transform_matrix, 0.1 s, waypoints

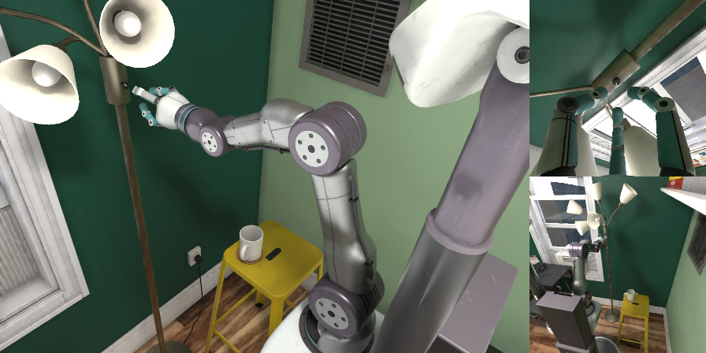R 593 16 1295, 100 3 0, -3 96 -26, 29, tips 0 -22 123, 19 11 123, -18 10 123. Camera -77 435 1653, 50 -63 -59, -75 -65 6
matrix: 0.007 -0.027 1.000 0.593 -0.263 0.964 0.028 0.016 -0.965 -0.263 0.000 1.295; gripper: 0.029; thumb: 0.000 -0.022 0.123; index: 0.019 0.011 0.123; middle: -0.018 0.010 0.123

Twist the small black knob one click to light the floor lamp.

matrix: 0.003 -0.026 1.000 0.631 -0.262 0.965 0.026 0.016 -0.965 -0.262 -0.004 1.299; gripper: 0.030; middle: -0.018 0.011 0.123
